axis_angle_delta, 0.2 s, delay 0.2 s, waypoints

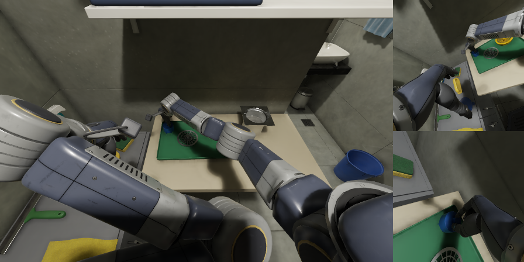R 720 9 66, 4 -9 -99, 94 35 1, 5, tips 15 32 125, 16 59 127, 6 43 74, -10 40 66, -21 40 59. L 362 128 327, 0 0 -100, -100 0 0, 96, tips 15 12 123, 21 -106 124, 4 -106 125, -13 -107 122, -28 -104 102. Base. Camera 110 -17 658, 65 -14 -75, -22 -98 0

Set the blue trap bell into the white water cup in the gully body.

right position: 0.0 -0.3 0.5; rotation: -0.51 0.84 -0.18 0.4; gripper: 0.2; thumb: 0.1 1.7 -0.6; index: 0.2 -1.5 -0.6; middle: 0.0 0.0 -0.4; ring: 0.0 0.0 -0.4; little: 0.0 0.0 -0.2
left position: 0.0 0.0 0.0
base: 0.0 0.0 0.0
